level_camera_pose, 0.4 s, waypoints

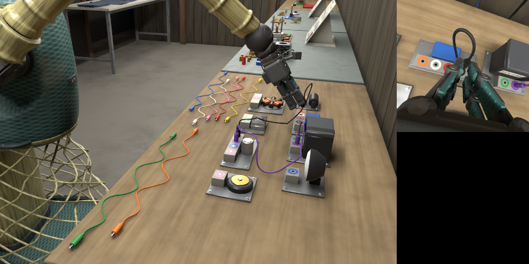R 312 400 1041, 54 82 -18, -32 0 -95, 12. Base. Camera 501, 0 44 90, 100 0 0
R578600510554582482468500405012 B500500500

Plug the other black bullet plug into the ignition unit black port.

R577608510554582482469500405000
